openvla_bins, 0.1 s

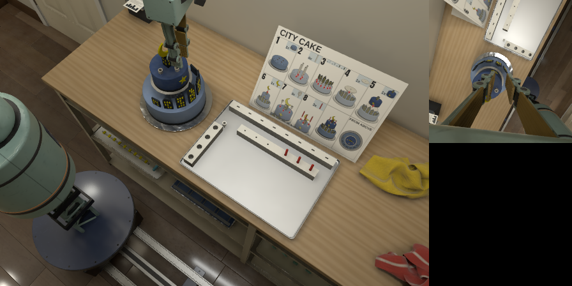R -99 -249 958, 1 47 88, -36 82 -44, 30. Base. Camera 1044, -3 -47 -88

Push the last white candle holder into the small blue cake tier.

136 135 136 130 143 156 44 128 128 128
